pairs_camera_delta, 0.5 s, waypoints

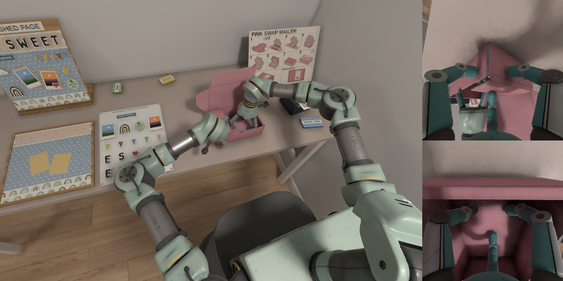R 150 -78 1008, -8 52 85, -18 83 -52, 62, tips 0 -38 145, 30 17 144, -39 23 145. L 38 -32 914, 17 5 98, -99 3 17, 56, tips 0 36 137, 31 -18 137, -31 -18 137. Base. Camera 822, 7 -52 -85

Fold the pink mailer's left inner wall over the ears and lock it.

R: position x=+3 y=+8 z=+12 rotation rx=-0.1 ry=+0.6 rz=-0.6 grip=+8 thumb thumb_x=+0 thumb_y=-6 thumb_z=+1 index index_x=+7 index_y=+4 index_z=+2 middle middle_x=+2 middle_y=-1 middle_z=+1 | L: position x=-11 y=+20 z=+21 rotation rx=-6.6 ry=-14.5 rz=+13.8 grip=-7 thumb thumb_x=+0 thumb_y=-5 thumb_z=-2 index index_x=-3 index_y=+2 index_z=-1 middle middle_x=+3 middle_y=+3 middle_z=-1 | base forward=+0 left=+0 turn_left=+0.0
